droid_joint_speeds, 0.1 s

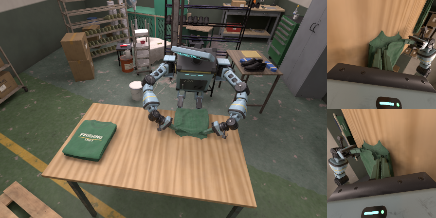R joints 126 28 -125 58 -4 56 -11, 653 -127 38, 1 83 -56, 2 -57 -82, 4. L joints 126 24 -126 55 -2 58 -13, 656 104 35, -2 -82 -57, -5 -57 82, 5. Torso joints 339. Base. Camera 1595 -114 1045, -75 -9 -65, -13 99 1

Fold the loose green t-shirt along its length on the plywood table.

[0.14, -0.09, -0.24, -0.02, 0.27, 0.02, -0.11, 0.83, 0.03, 0.02, 0.00, 0.03, 0.00, 0.00, 0.00, 0.82, -0.004, 0.000, 0.000, 0.00]
